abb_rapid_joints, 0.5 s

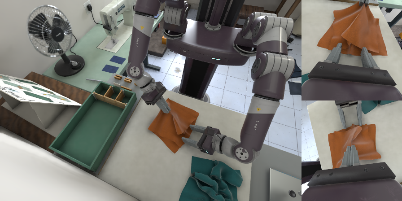R joints 4 29 31 88 -115 -47 -133, 500 -70 83, 15 65 -74, 97 -23 0, 2. L joints 5 66 20 47 -128 -78 -135, 543 57 20, -19 -79 -58, -97 24 0, 61. Torso joints 687. Base. Camera 814 15 657, -49 -25 -84, -39 92 -4
T_ROB_R: MoveAbsJ [3.8,29.1,30.6,88.0,-114.8,-46.6,-133.2], vmax, fine, tool0;
T_ROB_R: g_MoveTo 2.1;
T_ROB_L: MoveAbsJ [4.9,66.4,20.0,46.9,-127.6,-78.1,-135.2], vmax, fine, tool0;
T_ROB_L: g_MoveTo 60.6;
Set_torso [687.2];
Set_base [0.0,0.0,0.0];

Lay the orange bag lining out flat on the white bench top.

T_ROB_R: MoveAbsJ [3.8,28.9,30.6,88.2,-114.7,-46.6,-133.3], vmax, fine, tool0;
T_ROB_R: g_MoveTo 3.0;
T_ROB_L: MoveAbsJ [5.0,62.1,22.1,50.5,-127.8,-77.2,-136.0], vmax, fine, tool0;
T_ROB_L: g_MoveTo 46.6;
